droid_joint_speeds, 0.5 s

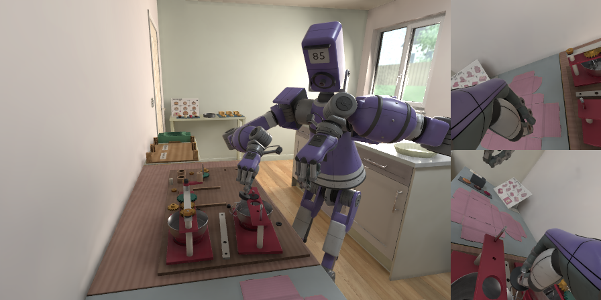R joints 76 33 -66 117 25 -72 49, 521 -9 170, 29 6 -95, 86 42 29, 0, tips 16 39 124, 17 56 125, 7 45 63, -10 43 56. L joints 107 57 -74 110 65 -81 52, 531 221 274, 0 0 -100, -100 0 0, 0, tips 14 -41 124, 24 -50 125, 6 -50 125, -10 -41 61. Torso joints 487. Base. Camera 1086 544 542, -62 -73 -28, -76 65 0

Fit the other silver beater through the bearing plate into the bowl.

[0.07, 0.05, 0.11, -0.19, 0.49, 0.16, -0.19, 1.00, 0.000, 0.000, 0.000, 0.000, 0.000, 0.000, 0.000, 0.000, 0.000, 0.000, 0.000, 0.000, 0.00, 0.00, 0.00, 0.00, 0.00, 0.00, 0.00, 1.00, 0.000, 0.000, 0.000, 0.000, 0.000, 0.000, 0.000, 0.000, 0.000, 0.000, 0.000, 0.000, 0.000, 0.000, 0.000, 0.000]
